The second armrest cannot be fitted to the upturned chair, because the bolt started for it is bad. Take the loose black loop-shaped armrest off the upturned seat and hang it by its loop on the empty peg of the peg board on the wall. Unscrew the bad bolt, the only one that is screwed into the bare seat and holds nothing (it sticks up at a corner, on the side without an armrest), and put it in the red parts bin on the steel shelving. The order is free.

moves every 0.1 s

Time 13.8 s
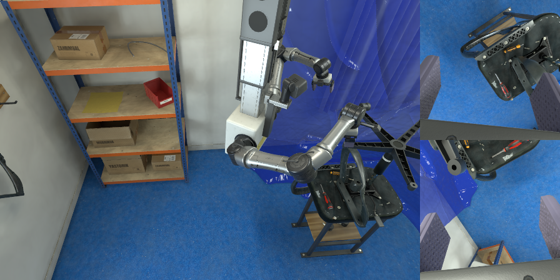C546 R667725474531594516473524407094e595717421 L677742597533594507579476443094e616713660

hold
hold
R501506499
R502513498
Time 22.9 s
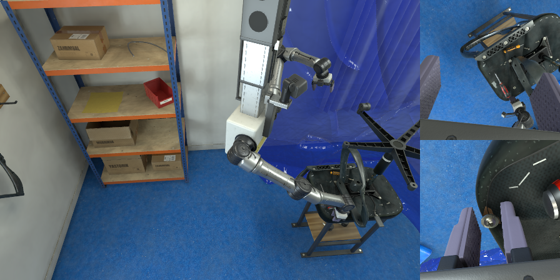C546 R692878448500600500513500599024e618798450 L677742597533594507579476443094e615713660

R500500500500546500500
R500500500500555500500
R500500500500555500500
R499500500500555500500
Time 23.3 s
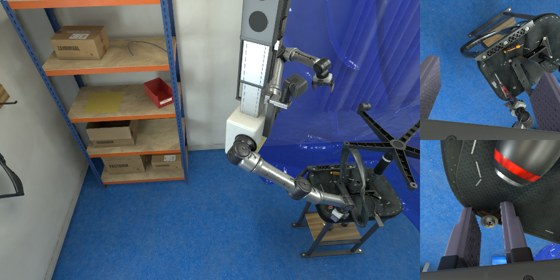C546 R692878448500600500584500555024e618798450 L677742597533594507579476443094e615713660

R499500500500555500500
R500500499500555500500
R500500500500555500500
R500500501500555500500
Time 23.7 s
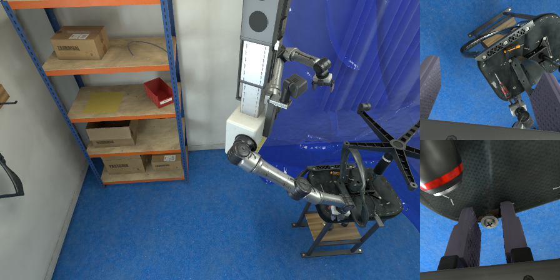C546 R692878448500600500597500475024e617798449 L677742597533594507579476443094e615713660

R500500500500555500500
R500500500500555500500
R500500500500555500500
R500500500500555500500
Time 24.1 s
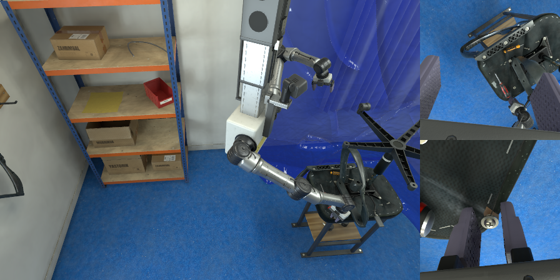C546 R692877448500600500547500412024e617798450 L677742597533594507579476443094e615713660

R500500500500556500500
R500500500500556500500
R500500500500555500500
R499500500500555500500
